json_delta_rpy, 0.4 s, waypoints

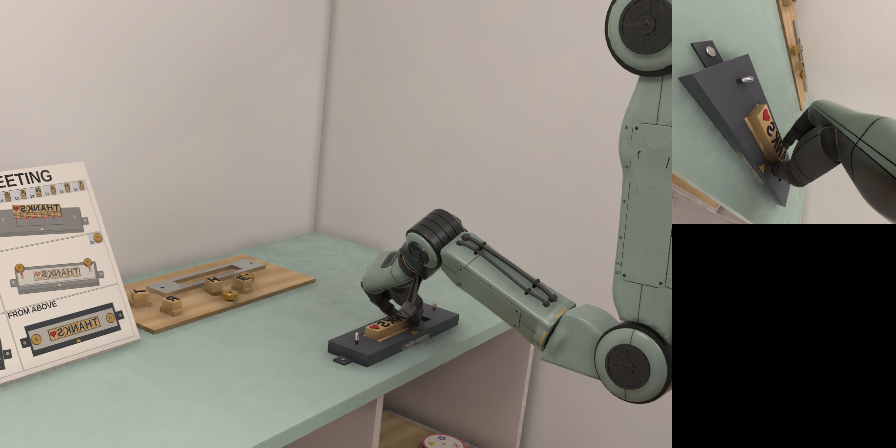R 498 -139 39, 2 -64 -77, 100 3 0, 10, tips 20 36 149, 20 77 150, 8 54 76, -14 52 68. Base. Camera -329 1104 585, 60 -76 -26, -76 -64 8

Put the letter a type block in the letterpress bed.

{"arm": {"position": {"x": 0.0, "y": -0.5, "z": -0.2}, "rotation": {"roll": 0.1, "pitch": 0.3, "yaw": 0.1}, "grip": 0.13, "thumb": {"thumb_x": -0.2, "thumb_y": -4.3, "thumb_z": -0.4}, "index": {"index_x": -0.6, "index_y": 4.9, "index_z": 0.0}, "middle": {"middle_x": 0.0, "middle_y": -0.3, "middle_z": 0.3}, "ring": {"ring_x": 0.0, "ring_y": 0.1, "ring_z": 0.0}}, "base": {"forward": -0.1, "left": 0.0, "turn_left": 0.0}}
